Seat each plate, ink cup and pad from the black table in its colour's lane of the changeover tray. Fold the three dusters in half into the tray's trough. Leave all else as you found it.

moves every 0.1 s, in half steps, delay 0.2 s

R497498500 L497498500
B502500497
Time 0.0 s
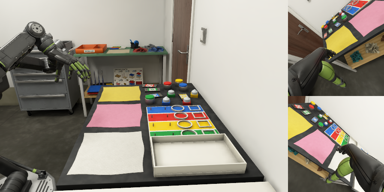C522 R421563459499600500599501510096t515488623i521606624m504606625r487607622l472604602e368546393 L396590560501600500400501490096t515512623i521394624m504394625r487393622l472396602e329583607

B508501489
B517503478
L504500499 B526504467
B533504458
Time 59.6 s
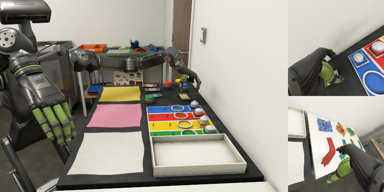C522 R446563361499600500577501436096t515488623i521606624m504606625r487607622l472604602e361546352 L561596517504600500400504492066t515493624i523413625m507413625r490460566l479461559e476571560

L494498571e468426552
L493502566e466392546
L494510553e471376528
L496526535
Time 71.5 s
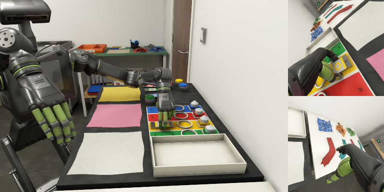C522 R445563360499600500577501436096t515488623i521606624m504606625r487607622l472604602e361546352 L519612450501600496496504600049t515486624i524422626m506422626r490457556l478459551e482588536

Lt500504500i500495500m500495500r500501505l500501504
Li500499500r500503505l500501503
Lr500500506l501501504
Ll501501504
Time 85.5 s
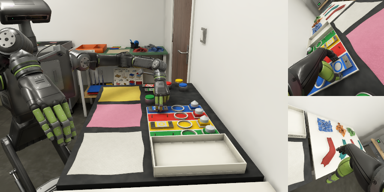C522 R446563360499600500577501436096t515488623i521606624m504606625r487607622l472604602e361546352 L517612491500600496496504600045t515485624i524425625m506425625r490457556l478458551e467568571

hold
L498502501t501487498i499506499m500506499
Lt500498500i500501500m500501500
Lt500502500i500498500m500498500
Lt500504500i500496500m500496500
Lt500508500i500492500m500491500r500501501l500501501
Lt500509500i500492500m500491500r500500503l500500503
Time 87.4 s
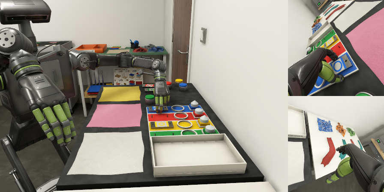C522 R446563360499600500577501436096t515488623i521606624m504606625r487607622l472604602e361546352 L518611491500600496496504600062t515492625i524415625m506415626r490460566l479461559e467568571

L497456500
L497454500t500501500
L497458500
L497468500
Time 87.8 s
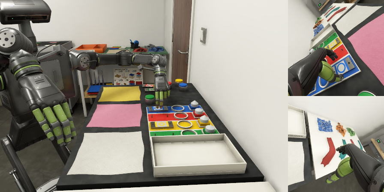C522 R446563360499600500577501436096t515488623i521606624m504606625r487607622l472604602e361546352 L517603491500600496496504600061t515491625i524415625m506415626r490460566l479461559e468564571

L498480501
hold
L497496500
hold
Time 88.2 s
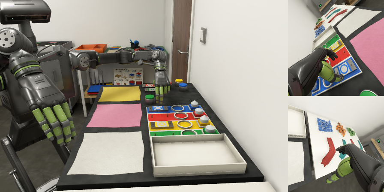C522 R446563360499600500577501436096t515488623i521606624m504606625r487607622l472604602e361546352 L518599491500600496496504600062t515491625i524415625m506415626r490460566l479461559e469562571

hold
hold
L494496516i500499500m500499500
L494496533
L494500551502502499500
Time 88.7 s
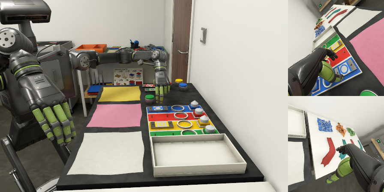C522 R446563360499600500577501436096t515488623i521606624m504606625r487607622l472604602e361546352 L517598492501600496496504600062t515491625i524415625m506415626r490460566l479461559e468564571

L494498561
L492498567
L491498570501502502500
L491498570
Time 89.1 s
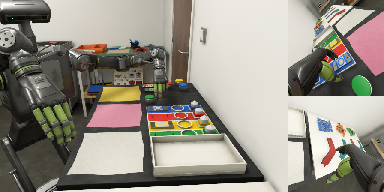C522 R446563361499600500577501436096t515488623i521606624m504606625r487607622l472604602e361546352 L516599505501600496497504600062t515491625i524414625m506414625r490460566l479461559e462577573

L494498571503504500500
L493498569
L493498569
L493498569503502500500
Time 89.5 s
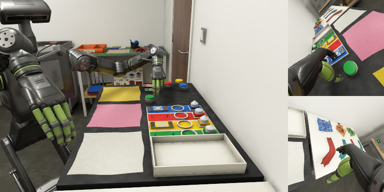C522 R446563360499600500577501436096t515488623i521606624m504606625r487607622l472604602e361546352 L515599518501600496498504600062t515491625i524414625m506414625r490460566l479461559e458583573

L492498572503504500500e483496514
L493498569501504502500e482480523
L493500569501506502500e481472526
L493502569502508499500e479472525
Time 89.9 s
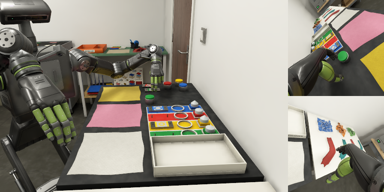C522 R446563361499600500577501436096t515488623i521606624m504606625r487607622l472604602e361546352 L513599535500600496500504600062t515491625i524414625m506414625r490460566l479461559e452584576

L493506569502508499500e480470524
L494506568500508500500e488472518
L494506568500508500500e491482511
L494506568503508500500e496484508
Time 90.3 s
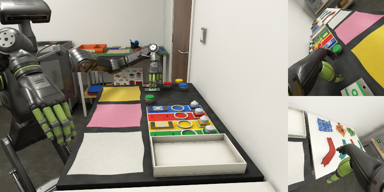C522 R446562361499600500577501436096t515488623i521606624m504606625r487607622l472604602e361546352 L512601551500600496506504600062t515491625i524414625m506414625r490460566l479461559e448578581

L494506568503508500500e499478508
L493506569500508500500e500478507
L493506569500508500500
L494506568503508500500
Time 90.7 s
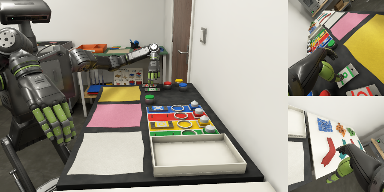C522 R446562361499600500577501436096t515488623i521606624m504606625r487607622l472604602e361546352 L510603566500600496512504599062t515491625i524414625m506414625r490460566l479461559e447574583

L494506568503508500500
L493506566500508500500e512464504
L495510562500508500500e514454502
L496520547503506500500e514474495
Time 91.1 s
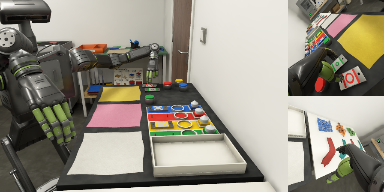C522 R446563361499600500577501436096t515488623i521606624m504606625r487607622l472604602e361546352 L509605581500600496518504598062t515491625i524414625m506414625r490460566l479461559e449569583

L496530530
L498532514
L497526507
L497514502
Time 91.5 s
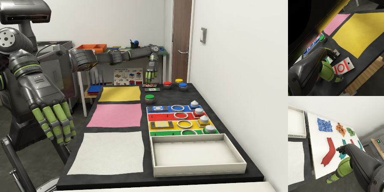C522 R446562361499600500577501436096t515488623i521606624m504606625r487607622l472604602e361546352 L509611589499600497521503598062t515491625i524414625m506414625r490460566l479461559e452566583

hold
hold
hold
hold
hold
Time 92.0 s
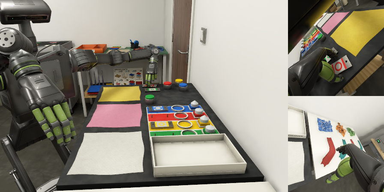C522 R445562361499600500577501436096t515488623i521606624m504606625r487607622l472604602e361546352 L508613589499600497521503598062t515491625i524414625m506414625r490460566l479461559e452567582

L499496496
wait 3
L499498498
L502502496
L501502494
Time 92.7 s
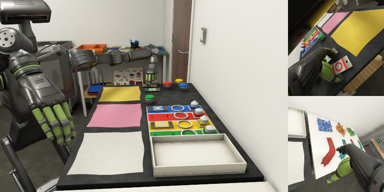C522 R445562361499600500577501436096t515488623i521606624m504606625r487607622l472604602e361546352 L509613589499600497521503598062t515491625i524414625m506414625r490460566l479461559e452567582

L499502496
L499502498
L497504500
L497504500
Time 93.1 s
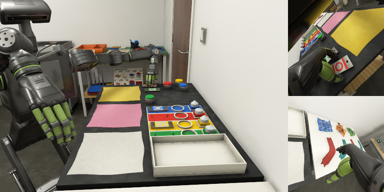C522 R445562361499600500577501436096t515488623i521606624m504606625r487607622l472604602e361546352 L509614588499600497520503598062t515491625i524414625m506414625r490460566l479461559e452567582

L497502500
L499502498
L499502498
L499502498
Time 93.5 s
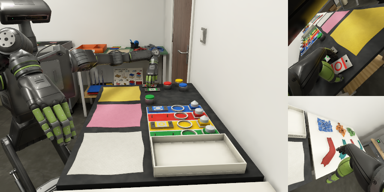C522 R445562361499600500577501436096t515488623i521606624m504606625r487607622l472604602e361546352 L509615588499600497521503598063t515491625i524414625m506414625r490460566l479461559e452567582

L497498500t499501499
hold
hold
L499496498
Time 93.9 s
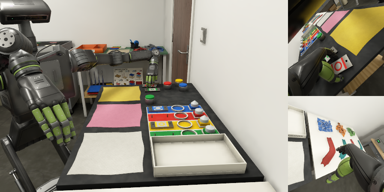C522 R446563361499600500577501436096t515488623i521606624m504606625r487607622l472604602e361546352 L509616588499600497521503598063t515492624i524414625m506414625r490460566l479461559e452568582

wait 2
Lt500493501i500505500m500505500
hold
Li500505500m500505500
Lt500496500i500505500m500505500
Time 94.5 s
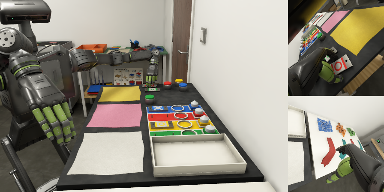C522 R445562361499600500577501436096t515488623i521606624m504606625r487607622l472604602e361546352 L509615588499600497521503598056t515488625i524418625m506418626r490460566l479461559e452568582

Li500505500m500505500
Lt500497500i500505500m500505500
Lt500502500i500505500m500505500
Lt500497500i500501500m500502500
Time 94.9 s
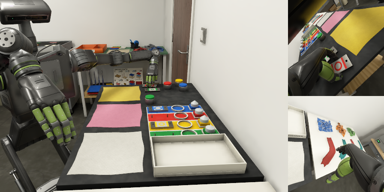C522 R445562361499600500577501436096t515488623i521606624m504606625r487607622l472604602e361546352 L509615588499600497521503598048t515486625i524423625m506423626r490460566l479461559e452567582

Lt501489498i499504499m500505498r500500498l500500498
Lt501480497i499507499m500508498r500500497
Lt502479496i499509498m500509497l501500497
Lt502479496i499511498m499511497r500500497
Lr500500497l501499498
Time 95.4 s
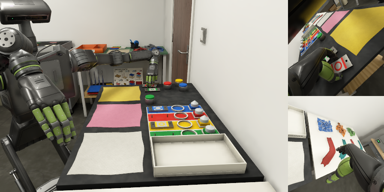C522 R446562361499600500577501436096t515488623i521606624m504606625r487607622l472604602e361546352 L509615588499600497521503598045t515484624i523424625m507424625r490460563l479461557e452568582

Ll500500498
Lm500511497r500500497l500500498
L499488498
L499474498r500500497l500499498
L499462491
L497458482
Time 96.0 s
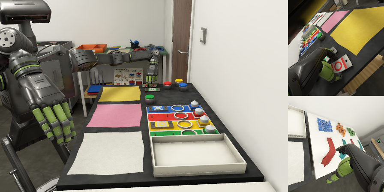C522 R446562361499600500577501436096t515488623i521606624m504606625r487607622l472604602e361546352 L509615588499600497520503598045t515484624i523424625m506424625r491460560l479461554e452567582

L498462467500496500500t501479496r499499498l500499498
L500472448500494500500
L500482438500494500500
L501486436500494500500r500498499l500499499
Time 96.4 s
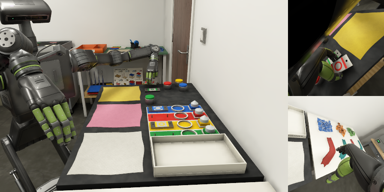C522 R445562361499600500577501436096t515488623i521606624m504606625r487607622l472604602e361546352 L510607583500600497519503598045t515484624i523424625m506424625r490459557l479459552e449569583

L502486434499492498500e488510504
L502484434499492498500e492506503
L501484436498494501500e493506500
L501484436497494500500e497506500
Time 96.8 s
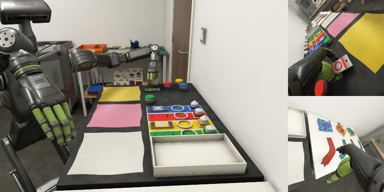C522 R446562361499600500577501436096t515488623i521606624m504606625r487607622l472604602e361546352 L511605571500600498514502599045t515484624i523424625m506424625r490458556l478458551e447571584

L502484437499494498500e499506498
L501484436500492500500e502502499
L501486436500492500500e503502498
L501486436499494498500e508498497
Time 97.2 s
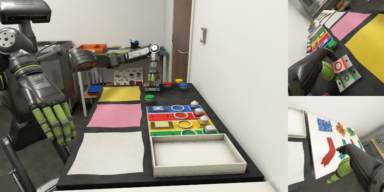C522 R446563361499600500577501436096t515488623i521606624m504606625r487607622l472604602e361546352 L512602555500600497509503600045t515484624i523424625m506424625r490457556l478458551e446572584

L501486436499494498500e511500495
L501490436e515508490
L501492436498496501500
L502494437
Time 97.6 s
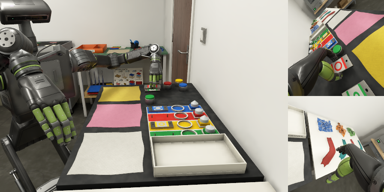C522 R446562361499600500577501436096t515488623i521606624m504606625r487607622l472604602e361546352 L513600541500600497504503600045t515484624i523424625m506424625r490457556l478458551e448573583

L501494436499498498500t500479496
L501494436
L501494436500498500500
L502496434
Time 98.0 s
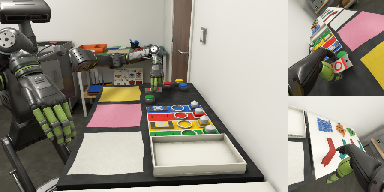C522 R446563361499600500577501436096t515488623i521606624m504606625r487607622l472604602e361546352 L514600527500600497502503600045t515484624i523424625m506424625r490457556l478458551e453571581

L502496434499498498500
L501494436499496498500
L501494436
L501494436
